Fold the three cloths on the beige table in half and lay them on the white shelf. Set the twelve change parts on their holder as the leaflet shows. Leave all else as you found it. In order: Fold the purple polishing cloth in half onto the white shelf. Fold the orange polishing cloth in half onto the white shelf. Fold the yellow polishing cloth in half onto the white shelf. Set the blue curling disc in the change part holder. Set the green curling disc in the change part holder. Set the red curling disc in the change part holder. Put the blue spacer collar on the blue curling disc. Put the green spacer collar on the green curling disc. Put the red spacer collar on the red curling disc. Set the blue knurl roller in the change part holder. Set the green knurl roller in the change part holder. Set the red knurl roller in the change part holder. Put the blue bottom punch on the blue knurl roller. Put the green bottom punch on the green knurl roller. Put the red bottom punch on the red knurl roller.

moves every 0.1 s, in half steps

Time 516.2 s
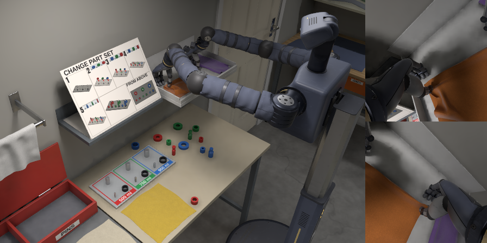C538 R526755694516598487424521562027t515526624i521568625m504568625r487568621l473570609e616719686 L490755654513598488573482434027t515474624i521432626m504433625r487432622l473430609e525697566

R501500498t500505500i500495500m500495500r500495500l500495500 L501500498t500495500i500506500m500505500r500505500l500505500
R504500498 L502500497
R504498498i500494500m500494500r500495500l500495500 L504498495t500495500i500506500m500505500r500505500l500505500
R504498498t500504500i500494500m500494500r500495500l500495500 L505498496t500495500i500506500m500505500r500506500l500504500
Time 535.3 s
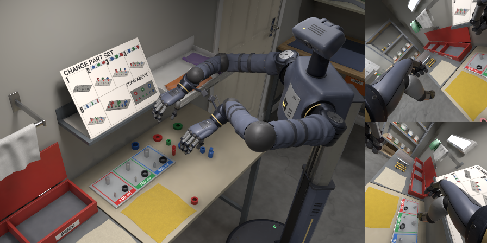C538 R493749574477597489422475443057t515511624i521583625m504583625r488583622l472585610e558728663 L519750529477597489585526546057t515489625i521417626m504417625r487417622l472415610e568684472

R462550447510484487500 L491548466510484487500
R461550446510484487500 L488550463509482484500
R462550444508482489500 L488550463509482484500
R462550444510482487500 L489550464510482487500
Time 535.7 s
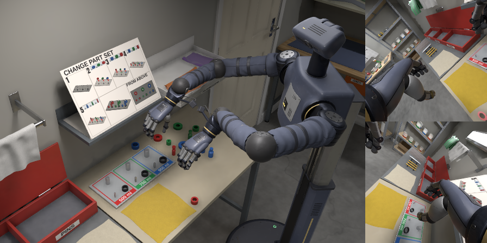C538 R485761562489599494429487431057t515511624i521583625m504583625r488583622l472585610e551729647 L517761522489599494580513558057t515489625i521417626m504417625r487417622l472415610e569691467

R462550447510484487500 L491550466510482487500
R463546450508484489500 L491546466508484486500e505524486
R471540458507486490500 L492538471507488488500e504514491
R480528470505490494500 L494528478506490492500
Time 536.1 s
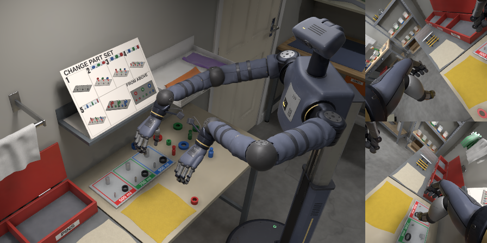C538 R477771551499600500437499422057t515511624i521583625m504583625r488583622l472585610e548727627 L516771515499600499574501568057t515489625i521417626m504417625r487417622l472415610e570696464

R491514486 L498514489
R497502498500500500500 L501502498500498500500
L502498504
hold
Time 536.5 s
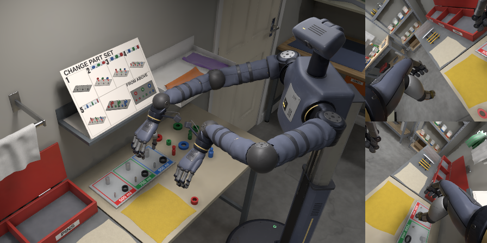C538 R476773549501600501439501421057t515511624i521583625m504583625r488583622l472585610e547727622 L516773513501600501572499570057t515489625i521417626m504417625r487417622l472415610e570697464

hold
hold
R500500497 L500500497
R500500497 L500500497
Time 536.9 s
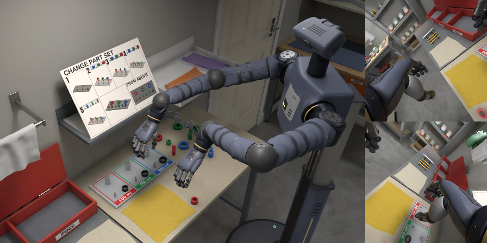C538 R476773549501600501438501421057t515511624i521583625m504583625r488583622l472585610e547727622 L515773513501600501572499570057t515489625i521417626m504417625r487417622l472415610e570697464

L500500497
R500500500
hold
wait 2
R500506500 L502504501
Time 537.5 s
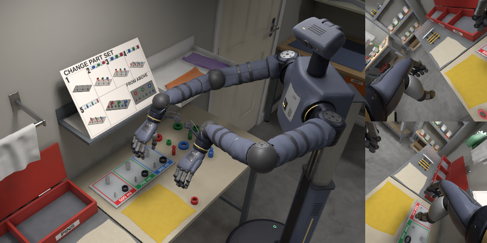C538 R476773548500600501438501421057t515511624i521583625m504583625r488583622l472585610e547727622 L515773513501600501572499570057t515489625i521417626m504417625r487417622l472415610e570697463

R500514500e499510502 L502514501e500514500
R502524501e499522502 L500526500e500526500
R500532500e500532500 L500534500e500532500
R500542500e501538498 L500540500e500538500
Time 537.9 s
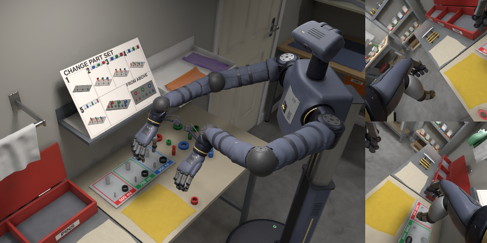C538 R476778549500600501438501421057t515511624i521583625m504583625r488583622l472585610e547731622 L515778513501600501572499570057t515489625i521417626m504417625r487417622l472415610e570702464

R500544500e501540498 L500544500e499540502
R500540500e500538500 L500540500e500538500
R501538498e500538500 L500536500e500538500
R500536500e500538500 L500536500e500538500
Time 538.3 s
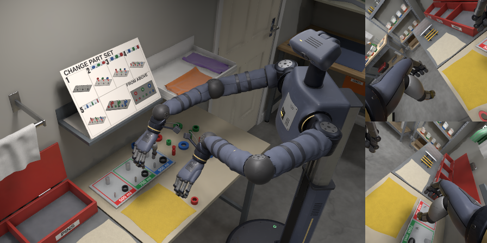C538 R476788548501600501438501421057t515511624i521583625m504583625r488583622l472585610e548740622 L515788513501600501572499570057t515489625i521417626m504417625r487417622l472415610e570711464

R500538500e500538500 L500538500e500538500
R500536500e500538500 L502538501e500538500
R500538500e500540500 L502538501e500540500
R500540500e500542500 L500540500e500542500
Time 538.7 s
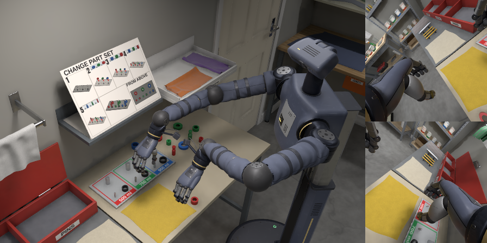C538 R476796548500600501438501421057t515511624i521583625m504583625r488583622l472585610e548749622 L515796513501600501572499570057t515489625i521417626m504417625r487417622l472415610e570720464

R502544501e500542500 L500542500e500542500
R502536501e500538500 L500536500e500538500
R500534500e500534500 L500534500e500534500
R500536500e500534500 L500536500e500536500
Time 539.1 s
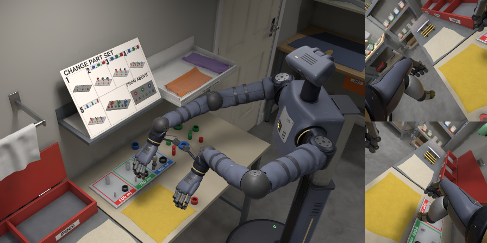C538 R476805548500600501438501421057t515511624i521583625m504583625r488583622l472585610e548757622 L515805513501600501572499570057t515489625i521417626m504417625r487417622l472415610e570728464

R500534500e499534502 L500534500e500534500
R500536500e499538502 L500536500e500538500
R500540500e500542500 L502540501e500542500
R500542500e500542500 L502542501e500542500
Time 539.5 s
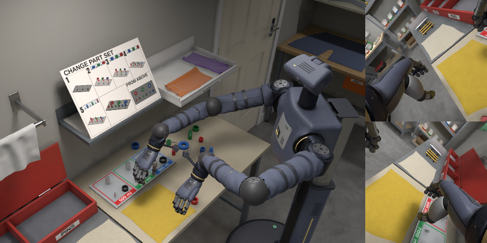C538 R476814548500600501438501421057t515511624i521583625m504583625r488583622l472585610e547766622 L515813513501600501572499570057t515489625i521417626m504417625r487417622l472415610e570737464

R500544500e500544500 L500544500e500544500
R502544501e500546500 L500544500e500544500
R502540501e500542500 L500540500e500542500
R500538500e500538500 L500538500e500538500
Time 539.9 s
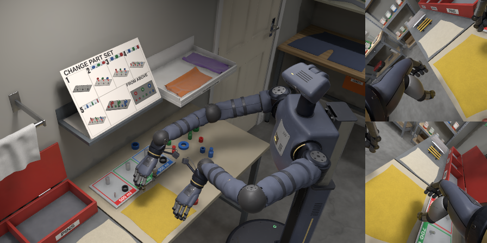C538 R476823548501600501438501421057t515511624i521583625m504583625r488583622l472585610e548775622 L515823513501600501572499570057t515489625i521417626m504417625r487417622l472415610e570746464

R500538500e500538500 L500540500e500538500
R500538500e500540500 L502538501e500538500
R500536500e500540500 L502536501e500540500
R500534500e500536500 L500534500e501538498
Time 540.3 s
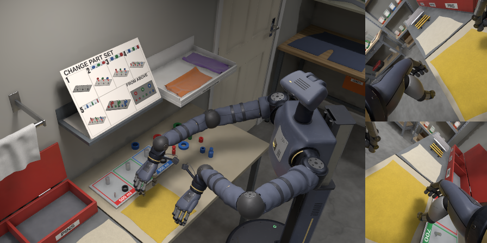C538 R476832549500600501438501421057t515511624i521583625m504583625r488583622l472585610e548784622 L515831513501600501572499570057t515489625i521417626m504417625r487417622l472415610e570755464

R500526500e499532502 L500526500e501530498
R500516500e499522502 L500516500e501520498
R502506501
hold
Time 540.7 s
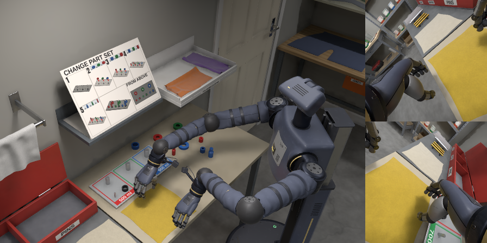C538 R476835548500600501438501421057t515511624i521583625m504583625r488583622l472585610e547789622 L515835513501600501572499570057t515489625i521417626m504417625r487417622l472415610e570759463

hold
hold
hold
L500502500t501495500i500493500m500494500r500493500l501499500
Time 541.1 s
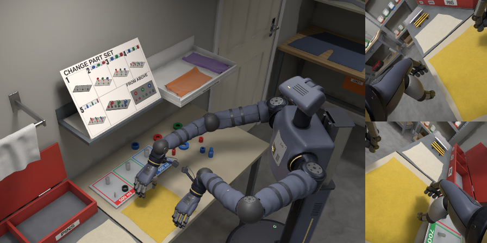C538 R476835549500600501438501421057t515511624i521583625m504583625r488583622l472585610e547789622 L515835513501600501572499570057t515489625i521417626m504417625r487417622l472415610e570759463

Lt502480500i499494501m500483500r500484499l501489496
Lm500483500l501489496
Li500496501m500488500r500490499l500491497
Li500495500r500494500
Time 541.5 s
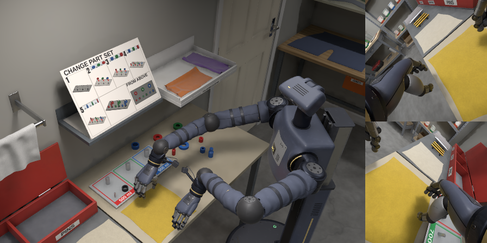C538 R476835549500600501438501421057t515511624i521583625m504583625r488583622l472585610e547789622 L515835513501600501572499570051t517470625i521409627m504399626r487400621l473403606e570760463

Li500494500l499497499
Li500494499l499496498
Li500494499
Li500494499
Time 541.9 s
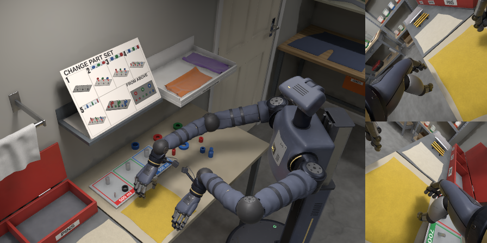C538 R476835549500600501438501421057t515511624i521583625m504583625r488583622l472585610e547789622 L515835513501600501572499570055t517469625i521401626m504398626r487397621l472399604e570760463

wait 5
L502500501
hold
hold
hold
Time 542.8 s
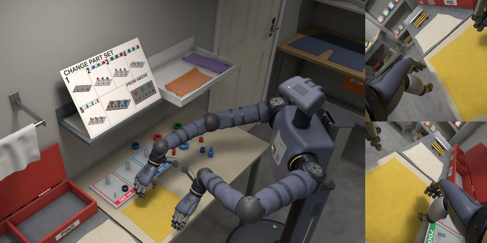C538 R476835549500600501438501421057t515511624i521583625m504583625r488583622l472585610e547789622 L515835513501600501572499570056t517469625i521398625m504398626r487397621l472398604e570760463

Rt502517500i500510500m500516500r500515500l501509497
Rt502520500i499505501m500517500l501511496
Rt502517500i499504501m500516500r500513499l501510497
Ri500502501r500508499
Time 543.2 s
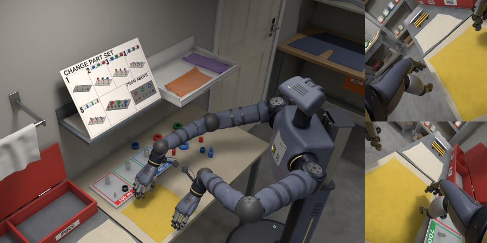C538 R476835549500600501438501421051t517530624i520589626m504601626r488599622l473597606e547789622 L515835513501600501572499570056t517469625i521398625m504398626r487397621l472398604e570760464

Ri500504500m500503500r500505500l499504499
Ri500505500l499504498
Ri500505500
Ri500505500
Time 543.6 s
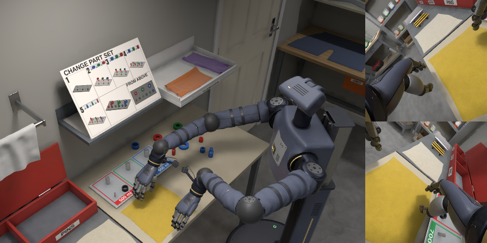C538 R476835549500600501438501421053t517531624i521596627m504603626r487603622l472600604e547789622 L515835513501600501572499570056t517469625i521398625m504398626r487397621l472398604e570760464

Ri500506499
Ri500505499
hold
hold
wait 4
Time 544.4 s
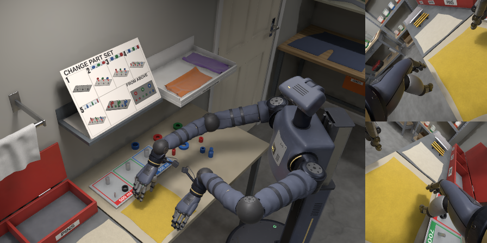C538 R476835549500600501438501421056t517531624i521602625m504603626r487603622l472601604e547789622 L515835513501600501572499570056t517469625i521398625m504398626r487397621l472398604e570760464

R497504510 L496504509
R492508521 L491508518
R486516529 L488516526
R484522531 L486522529
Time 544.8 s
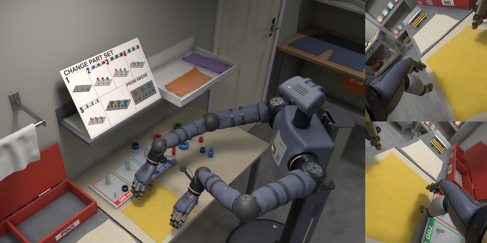C538 R474838553501600501438501421056t517531624i521602625m504603626r488603622l472601604e548790623 L513838517501600501572499570056t517469625i521398625m504398626r487397621l472398604e568761467

R484526528 L487526528
R485530526 L488530523
R491536518 L491536516
R496538512 L496538509e491518516
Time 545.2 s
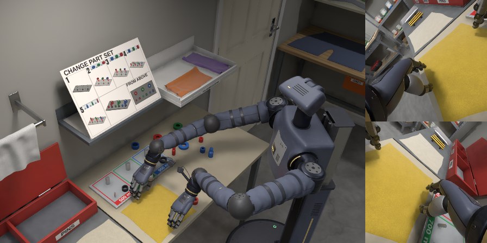C538 R471845558501600501438501421056t517531624i521602625m504603626r488603622l472601604e548792624 L511845522501600501572499570056t517469625i521398625m504398626r487397621l472398604e564766472

R498532506 L498532506e492512511
R499524502 L500524503
R501514498 L500514500
R501508498 L501508498
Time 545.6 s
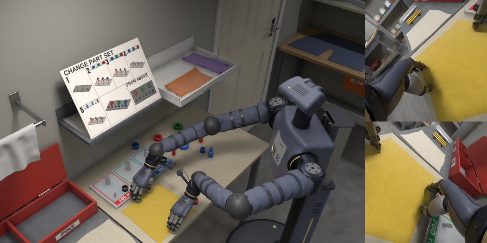C538 R471850559501600501438501421056t517531624i521602625m504603626r488603622l472601604e549795623 L511850522501600501572499570056t517469625i521398625m504398626r487397621l472398604e563768474

hold
R500502500 L500502500
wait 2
L502500501
hold
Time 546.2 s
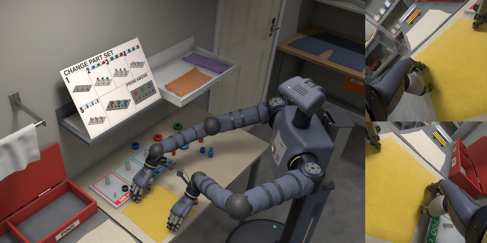C538 R471851559500600501438501421056t517531624i521602625m504603626r488603622l472601604e549795622 L511851522501600501572499570056t517469625i521398625m504398626r487397621l472398604e563769474

hold
R499502502 L500502500
R499504502 L500504500
L500504500
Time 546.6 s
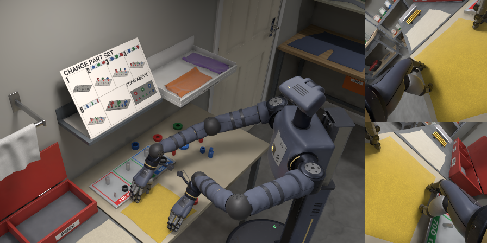C538 R470851559500600501438501421056t517531624i521602625m504603625r488603622l472601604e549795622 L511851522500600501572499570056t517469625i521398625m504398625r487397621l472398604e563769474

R500504500
R500504500 L500504500
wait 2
Li501498499m500514500
Li501511502m500517500
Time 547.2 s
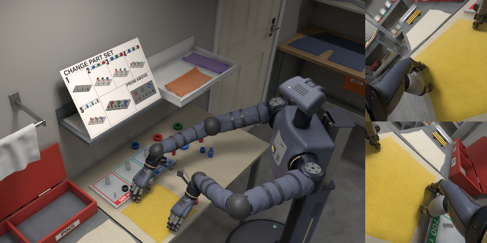C538 R471851559500600500438500421056t517531624i521602625m504603625r488603622l472601604e549795622 L511851522500600500572500570054t517469625i521399626m504402625r487397621l472398604e563769474

Li501517503m499515501
Li501515502m500512501
Li500507501m500512501
Li501502500m500512500
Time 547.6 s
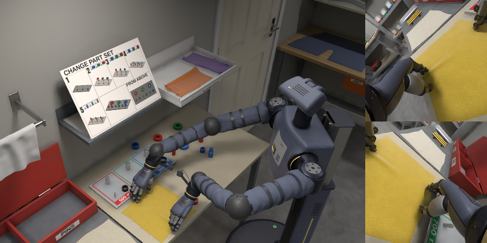C538 R471851559500600500438500421056t517531624i521602625m504603625r488603622l472601604e549795622 L510851522500600500572500570038t517469625i522415629m503418627r487397621l472398604e563769474

Li501498500m500512500
Li501500500m500512499
Li500501500m501512499
Li500504500m500512498
